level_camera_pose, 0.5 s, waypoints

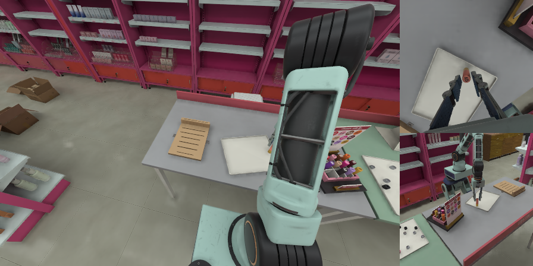R 395 591 406, 1 100 0, 74 -1 -67, 31. Base. Camera 672, 0 77 64, 100 0 0
R599648352501600500574499433031 B500500500

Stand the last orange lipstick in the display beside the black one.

R599648351501600500574499433000
